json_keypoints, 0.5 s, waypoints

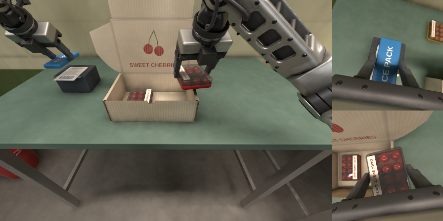R 495 -77 137, 44 7 -89, 16 -99 0, 86. L 606 371 145, 59 0 -81, 0 -100 0, 55. Base. Head 0 41. Camera 124 0 309, 75 0 -66, 0 -100 0
{"right": {"points": [441.4, -85.9, 244.2, 485.9, -25.2, 136.8, 503.1, -129.6, 137.1]}, "left": {"points": [535.5, 370.7, 241.5, 606.3, 333.6, 144.5, 606.5, 408.3, 144.8]}, "base": [0.0, 0.0, 0.000], "head": [-0.002, 0.719]}

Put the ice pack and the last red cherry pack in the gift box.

{"right": {"points": [465.7, -13.6, 236.1, 520.7, 38.3, 129.3, 520.2, -65.7, 129.2]}, "left": {"points": [535.3, 370.6, 242.1, 606.1, 334.2, 145.2, 606.3, 407.2, 145.4]}, "base": [-0.1, -0.1, 0.000]}
